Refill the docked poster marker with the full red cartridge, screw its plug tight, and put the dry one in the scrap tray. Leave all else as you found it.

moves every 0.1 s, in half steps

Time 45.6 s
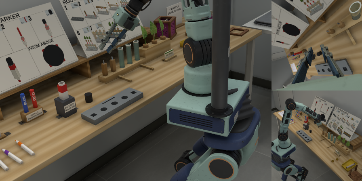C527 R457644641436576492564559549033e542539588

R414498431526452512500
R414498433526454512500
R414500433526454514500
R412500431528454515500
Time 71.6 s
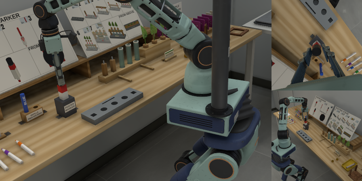C527 R415652588501600501535501406042e491559551

R500500500500408500500
R500500502498394500500
R500500500498392500500
R500498500498392500500
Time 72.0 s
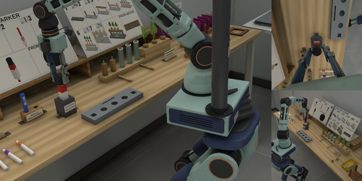C527 R415652588501600501592500460042e493557556

R500498498498390500500
R500500500498390500500
R500500500498390500500
R500500500498392500500
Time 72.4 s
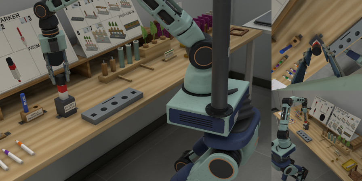C527 R415652588501600501595499530042e494555561

R500500500500390500500
R500500500500390500500
R500500500498392498500
R500500502498394498500e501500516
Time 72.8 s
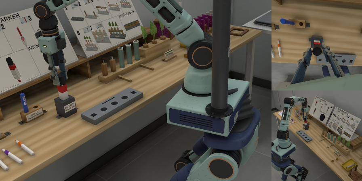C527 R415652588501600501533498594042e496554567

R500500500498392500500
R500498498498390500500
R500498500498394500500
R500500500498392500500
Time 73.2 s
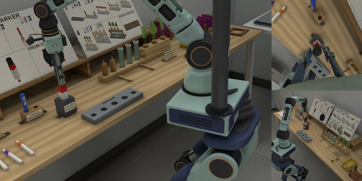C527 R415652588501600501462499592042e497554571

R500500500498392500500
R500500500498390500500
R500500500500390498500
R500500500500394498500
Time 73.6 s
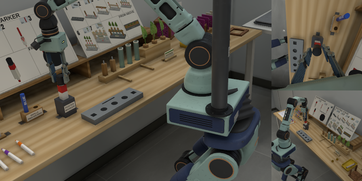C527 R415652588501600502403501525042e498554576

R500500500498392500500
R500500502498392500500
R500500500498398500500
R498500498498438500500
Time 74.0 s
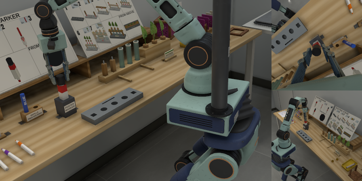C527 R415652588501600501410501456042e498555582

R500500500500480500500
hold
R500500500500500500478
hold
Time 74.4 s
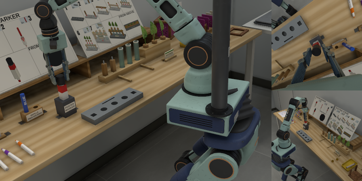C527 R415652588501600501415502448039e498555582

hold
hold
hold
hold
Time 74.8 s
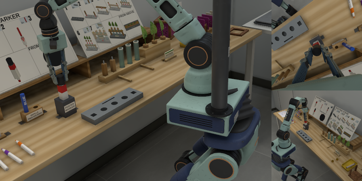C527 R415652588501600501415502448031e498555582

R500500500500508500500
R500500500500546500500
R500500500502586500500
R500500500502604500500
